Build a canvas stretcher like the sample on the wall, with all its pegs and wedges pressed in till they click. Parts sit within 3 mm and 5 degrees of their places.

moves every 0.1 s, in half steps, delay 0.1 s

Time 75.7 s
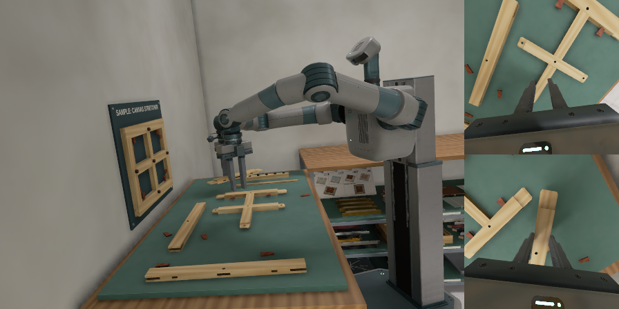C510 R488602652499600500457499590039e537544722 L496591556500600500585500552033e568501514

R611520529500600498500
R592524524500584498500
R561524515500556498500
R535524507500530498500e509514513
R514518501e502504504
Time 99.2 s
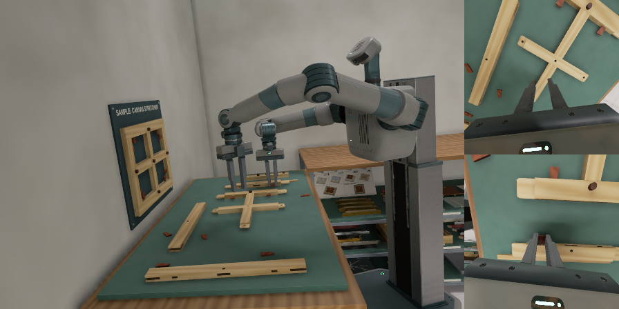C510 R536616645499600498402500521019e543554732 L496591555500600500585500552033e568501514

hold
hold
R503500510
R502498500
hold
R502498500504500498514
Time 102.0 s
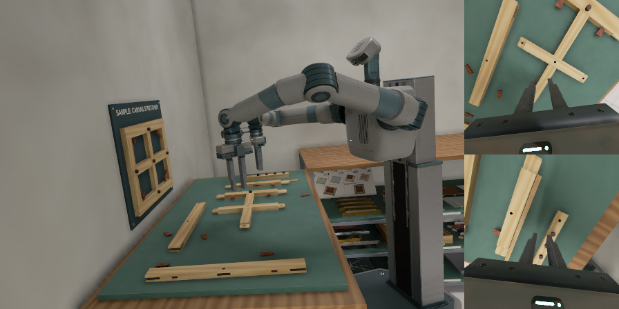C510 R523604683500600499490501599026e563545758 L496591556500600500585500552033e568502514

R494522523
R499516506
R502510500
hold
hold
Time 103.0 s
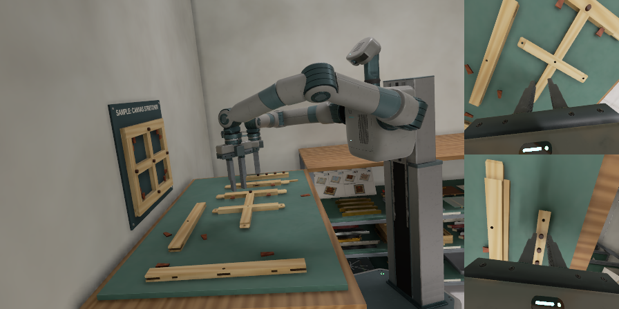C510 R521610689500600500511500599026e567547761 L496591556500600500585500552033e568502514

Re500504500
R504508498
hold
hold
hold
R502498500500500500474
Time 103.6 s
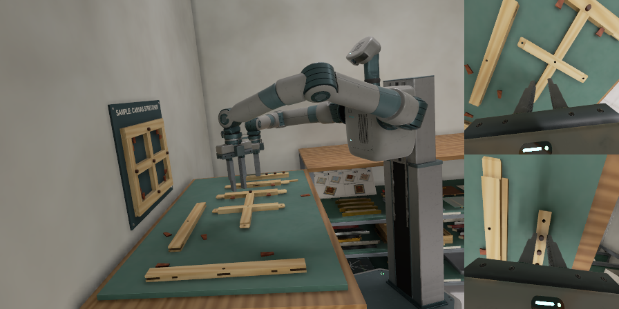C510 R521612689500600500511500599026e567547761 L496591556500600500585500552033e568502514

hold
hold
hold
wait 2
R502468498
R502438498
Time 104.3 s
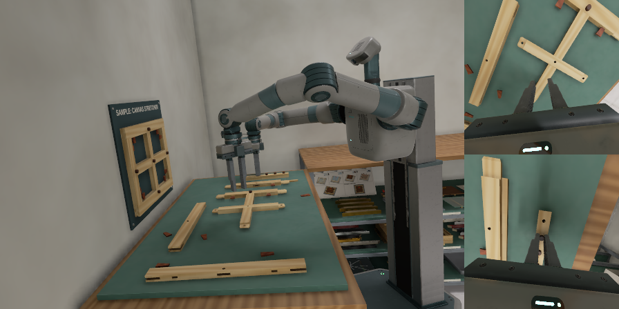C510 R521612689500600500511500599012e567547761 L496591556500600500585500552033e568502514

R502412498
R504410498
R504434498
hold
hold
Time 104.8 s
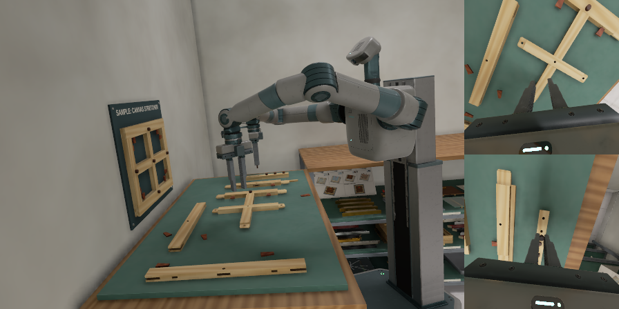C510 R521597689500600500511500599012e566543760 L496591556500600500585500552033e568502514

hold
hold
B500502500
B502508500
B504517500
B505526499
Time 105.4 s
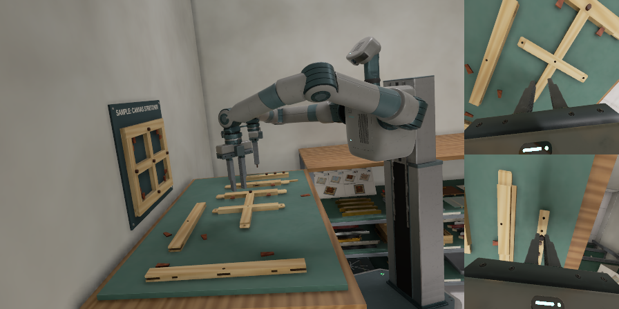C510 R521597688500600500511500599012e566542759 L496591555500600500585500552033e568502513

B507535499
B509542500
B510549500
B511554499
B512559498
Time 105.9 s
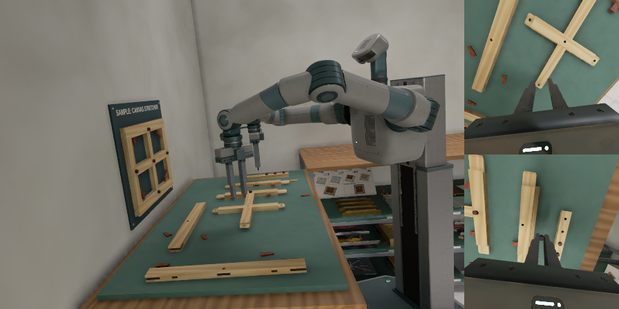C510 R521597665500600500511500599012e566542733 L495591532500600500585500552033e567502487

B513563499
B513567499
B514568499
B514568499
B514568499
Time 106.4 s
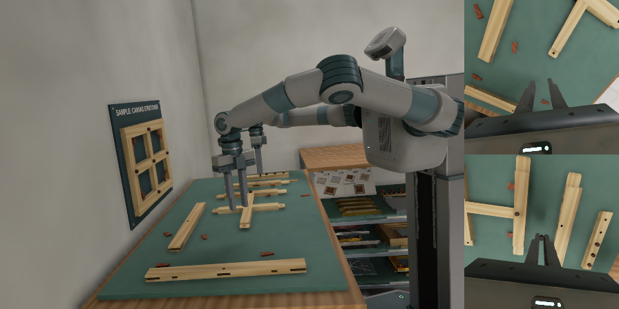C510 R522597633500600500512500599012e566542704 L495591500500600500586500552033e567502458

R502498502 B513566499
B512562499
B512558500
B511553500
B510546499
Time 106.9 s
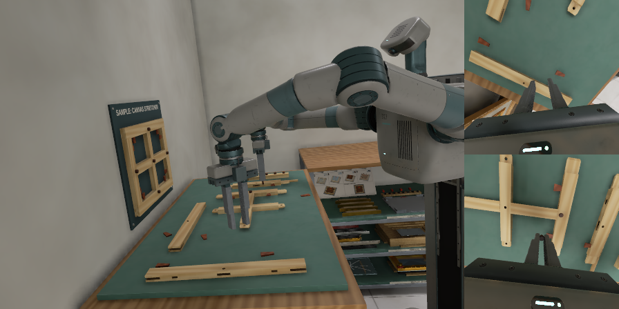C510 R521596598500600500512500599012e567542669 L495591465500600500586500551033e566502423

B508539499
B506532500
B504523500
B503514500
hold
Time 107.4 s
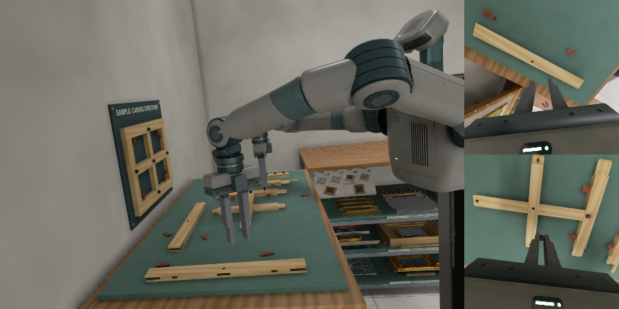C510 R521596577500600501513499599012e566542648 L494591444500600500586500551033e566501402

hold
hold
hold
hold
hold
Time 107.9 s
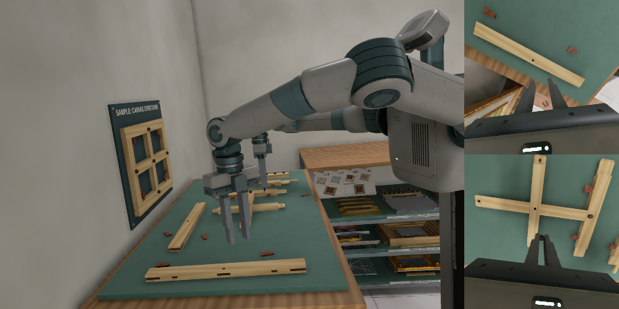C510 R521597578500600500513500599012e566542648 L494591444500600500586500551033e565502402

R481496490
R457498486
R428502476500498500500
R413506471
R419512473
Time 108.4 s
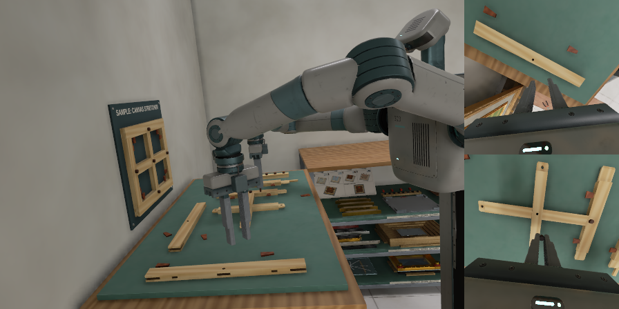C510 R515597575500600500512500599012e562543644 L494591444500600500586500551033e566502402

R436516477
R461518487
R481518494
R496514496
R502510498
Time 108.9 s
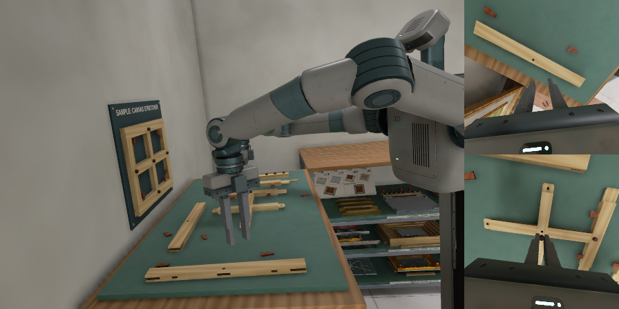C510 R502601571500600500512500599012e555545637 L494591444500600500586500551033e566501401

R502504498
hold
hold
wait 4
R504512500
R506524501
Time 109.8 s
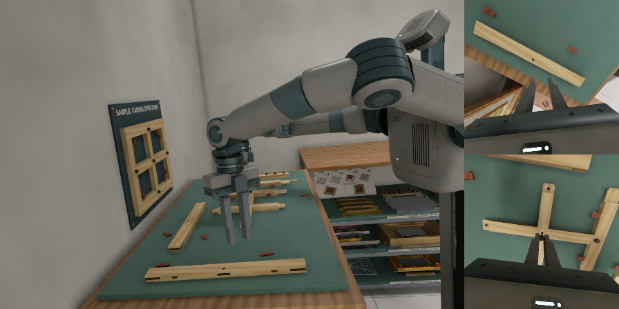C510 R502602571500600500512500599012e555546637 L494591444500600500586500551033e566501401

R506532501
R504528502
R502522500
R502516500
R502512498
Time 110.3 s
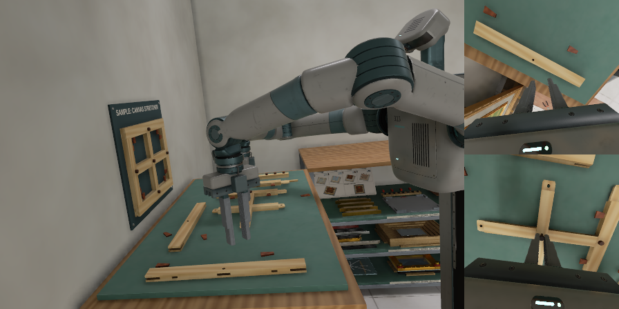C510 R503608572500600500512500599012e556548638 L494591444500600500586500551033e566501401

hold
R502502498
hold
hold
R504508500
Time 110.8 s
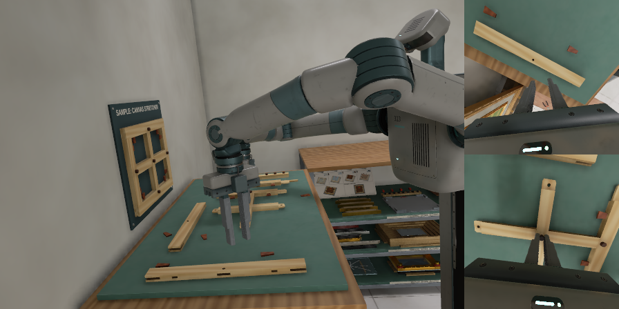C510 R503609572500600500512500599012e556549637 L494591444500600500586500551033e566501401

R504516500
R504524500
R504528500e498508496
R504530500e496504494
R504532500e498508496
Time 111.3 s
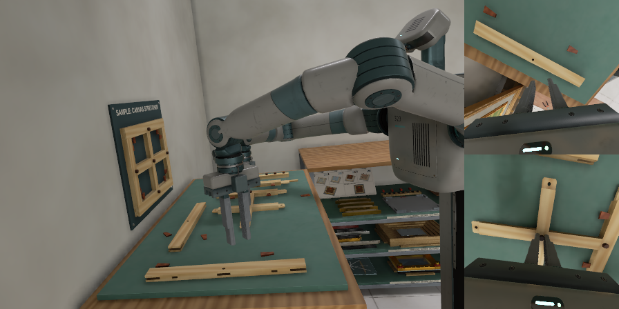C510 R503612572499600500512500599012e556549638 L494591444500600500586500551033e565502402

hold
R502526500
hold
hold
R502506500
R504496500
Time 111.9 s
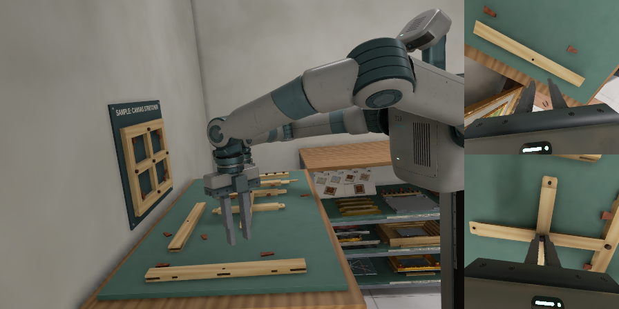C510 R503613572500600500512500599012e556550637 L494591444500600500586500551033e565502402

R504494500
R504494500500500500512
hold
hold
hold
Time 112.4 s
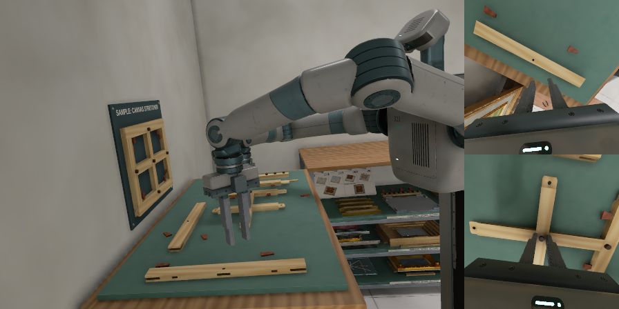C510 R503613572500600500512500599024e556549638 L494591444500600500586500551033e566501401

R502494498
R502480498
R502466498
R502468498
hold
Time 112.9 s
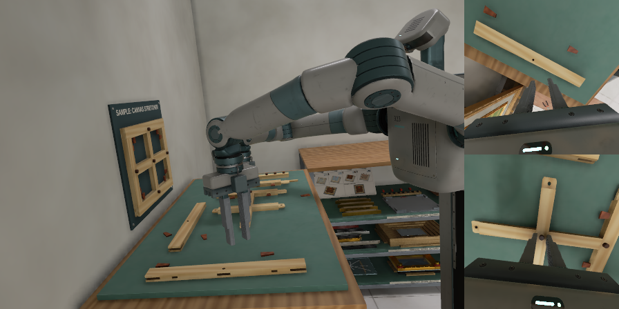C510 R503611572500600500512500599024e556549638 L494591444500600500586500551033e566501401

hold
R502496498
R502498498500500500476
hold
hold
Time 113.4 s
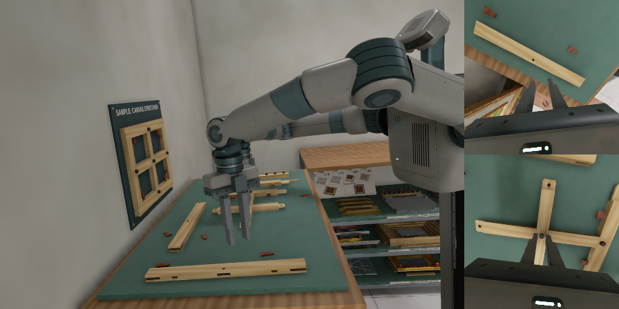C510 R503608572500600500512500599007e556548638 L494591444500600500586500551033e566501401

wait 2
R502504498
R502512498
R502524500
R502530500
R504532500
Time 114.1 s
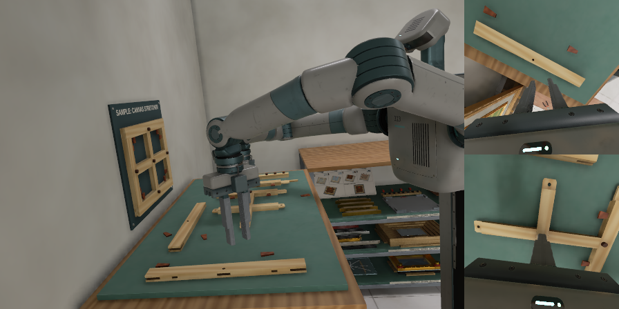C510 R503610571500600500512500599000e556549638 L494591444500600500586500551033e565501402

R504540500
R504536500
hold
hold
R504536500
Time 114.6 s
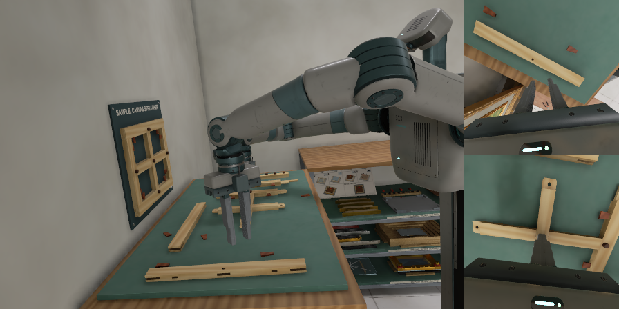C510 R503611571499600500512500599000e556549638 L495591444499600500586500551033e565502402

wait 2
R504512500
R504492500
R504488500
hold
L506494499
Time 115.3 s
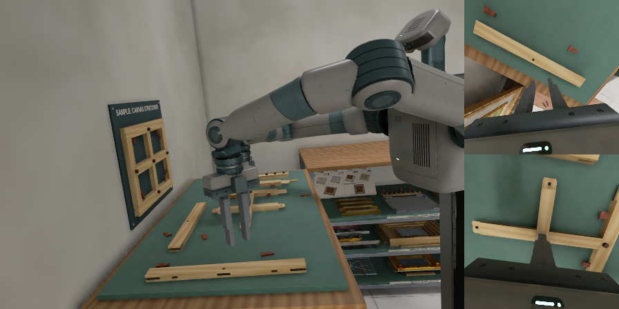C510 R502611571500600500512500599000e556549637 L494591444500600500586500551033e565502402

hold
hold
hold
R500488498
R497478494500496500533
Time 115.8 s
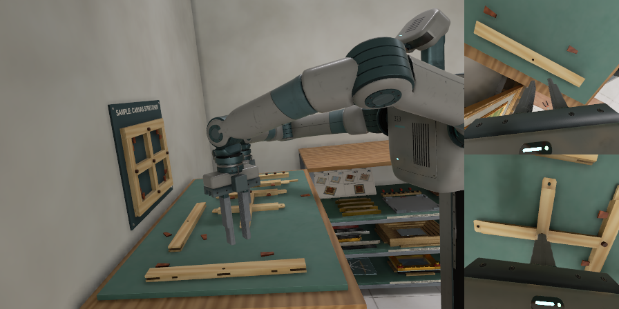C510 R503610572500600500512500599000e556549638 L494591444500600500586500551033e566501402

R482464473500476500500
R463456445500450500500
R441454415502422500500e428476414
R423458394502402500500
R414470383502390500500
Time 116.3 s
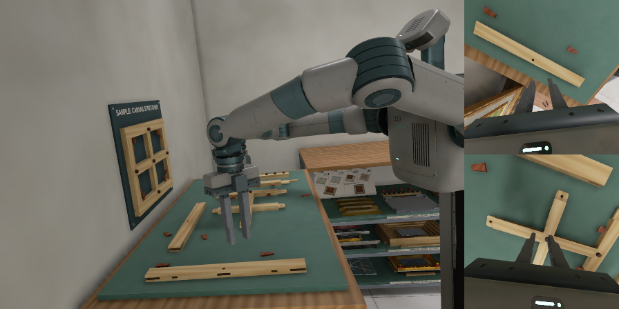C510 R497603565500600500489500599033e550546631 L494591444500600500586500551033e566501401

R409480379500386502500
R409494377500386502500
R411506377498384502500
R409524377500384502500
R412540381500388502500
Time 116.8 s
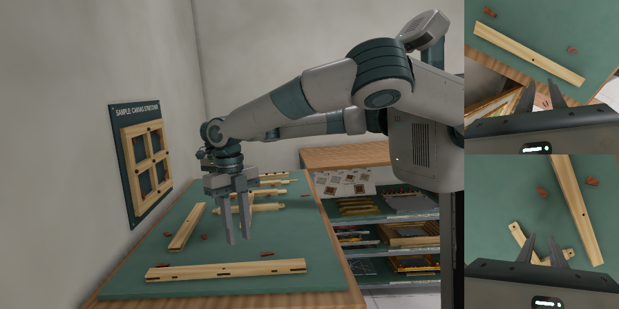C510 R476601538501600500416501553033e532543597 L494591444500600500586500551033e566501402

R425544398500404504500e468504356
R441540421498424504500
R464532453498452504500
R482526479
R496520494
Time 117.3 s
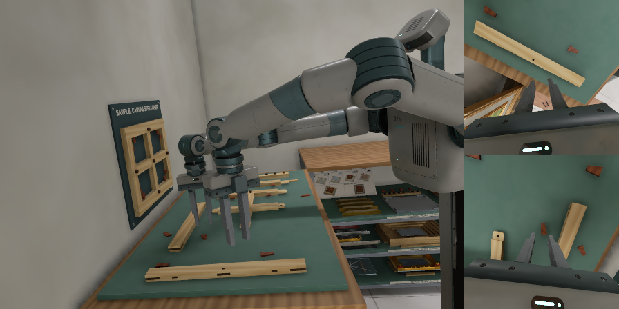C510 R463608520501600500400501500033e527544576 L494591444500600500586500551033e566501401

R500512500
hold
hold
hold
hold
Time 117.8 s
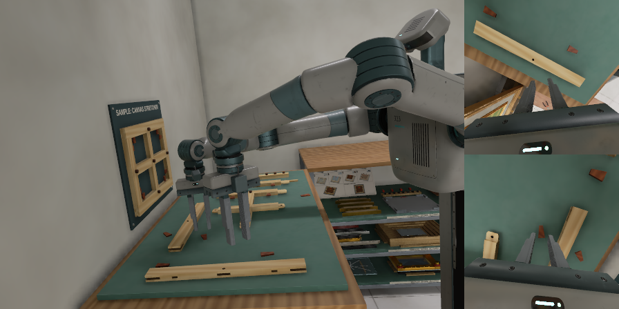C510 R462611519500600500400500497033e527545575 L494591444500600500586500551033e566501401

hold
hold
R502498502
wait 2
R502506504500492500500
R502514504500484500500
R502526504
R502532502
R502532500500496500500
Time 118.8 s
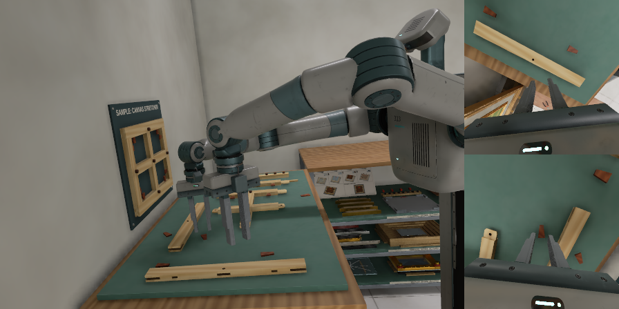C510 R462614520500600500400500490033e527548576 L494591444500600500586500551033e566501401

R502524500
hold
hold
hold
R504500500500500500467
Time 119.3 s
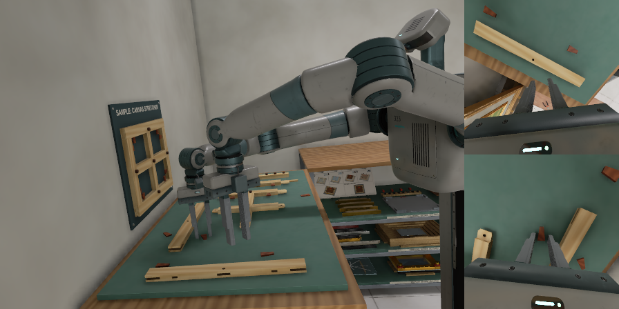C510 R462618520500600500401500489033e528549575 L494591444500600500586500551033e566501401

hold
hold
hold
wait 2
R502460502
R504422506500506500500
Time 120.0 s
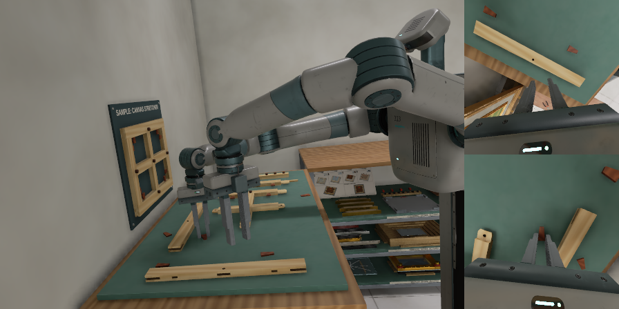C510 R462618520500600500401500489019e528549575 L494591444500600500586500551033e566501401

R511406535500528502500
R522418570500556500500e508462568
R532444612500588500500
R538458641500610498500
R544474657500624498500
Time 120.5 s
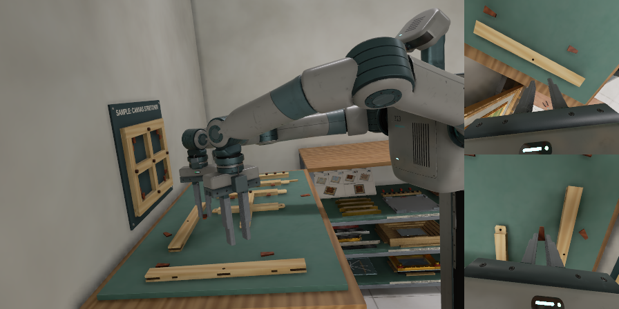C510 R465603532499600500403499523019e529543586 L494591444500600500586500551033e566501401

R546482663500630498500e550502636
R546490663500632498500
R546490663500632500500
R546492661500632500500
R546494663500632500500
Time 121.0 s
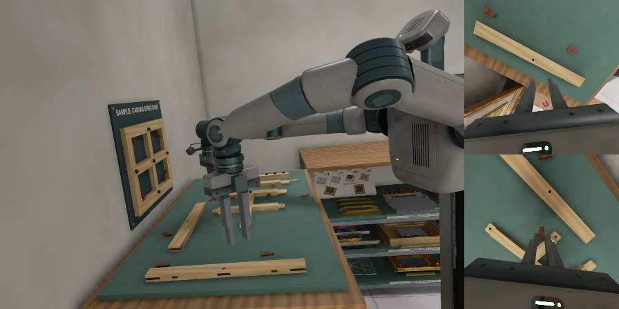C510 R475600569499600500470500595019e543543621 L494591444500600500586500551033e566501401

R546498663500632498500e575498602
R548500662500632498500
R546500661500632498500
R546500661500630500500
R546504661500630500500
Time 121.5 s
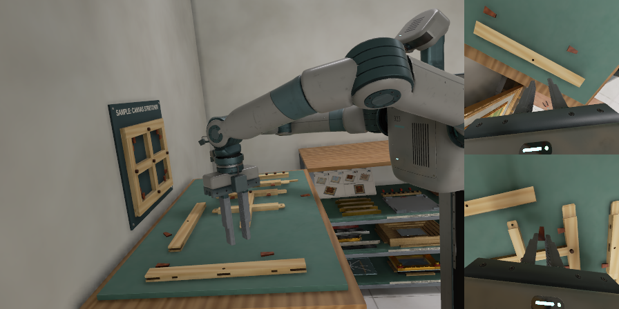C510 R483600600500600500552500585019e556543638 L494591444500600500586500551033e566501401

R546512661502630500500
R546528661502632500500
R544544657502628500500e571504550
R538546635500610500500e558500539
R531540606500586502500e545504528
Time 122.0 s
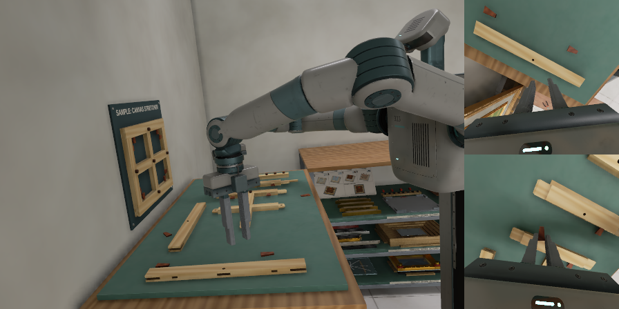C510 R492605634501600500600499508019e573544653 L494591444500600500586500551033e566502401

R520530565502554502500e523506514
R513524531
R505516508
R502510500500502500500
hold
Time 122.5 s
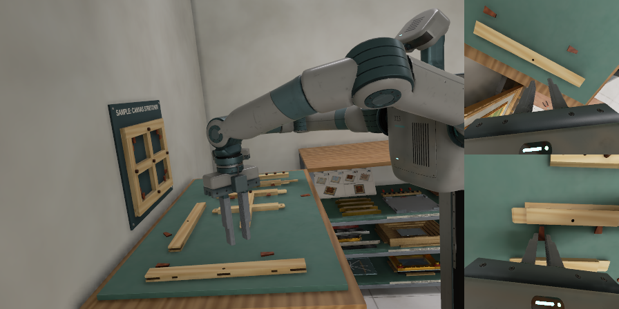C510 R495612645500600501597500477019e580544657 L494591444500600500586500551033e566501401

hold
hold
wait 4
R502496496
hold
hold
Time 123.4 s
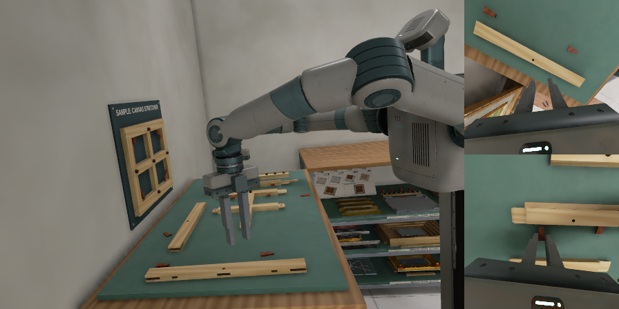C510 R495612644500600500597500477019e580545657 L494591444500600500586500551033e566501401

hold
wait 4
R504512500500502500500
R504524502500504500500
R504526504
R504514506
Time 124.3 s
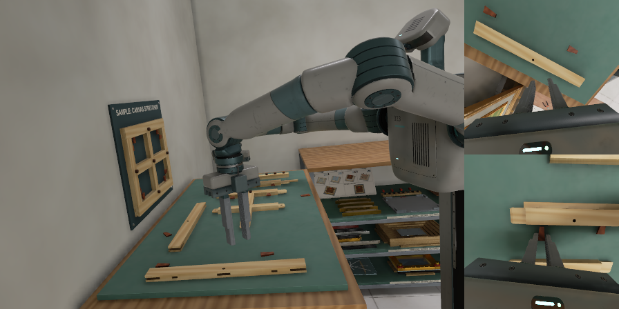C510 R495615645500600500597500476019e580545657 L494591444500600500586500551033e566501401

R505502508
R505496512
R503496514
R503498514
R503498510
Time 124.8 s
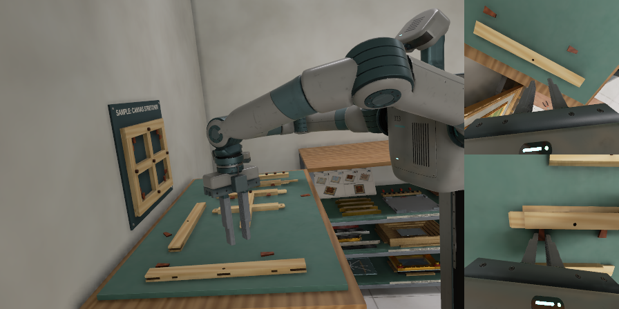C510 R496616647500600500597500476019e581546657 L494591444500600500586500551033e566501401

hold
hold
hold
R505498508
R506498518
R506500524
